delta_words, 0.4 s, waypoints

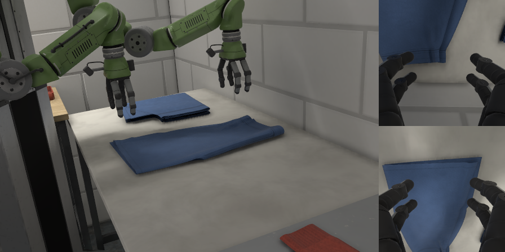R -228 307 1098, 0 100 0, -39 0 92, 84, tips 18 -50 147, 18 50 146, -18 50 147, -18 -50 147. L 121 313 1262, 0 100 0, -39 0 92, 84, tips 18 50 147, 18 -50 146, -18 -50 146, -18 50 146. Base. Camera 452, -3 33 94, 100 9 0

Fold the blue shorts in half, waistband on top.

R away 1 open 1t500500500i500500500m500501500r500500500 L away 1 close 1t500501499i500501500m500500500r500500500 B512472546
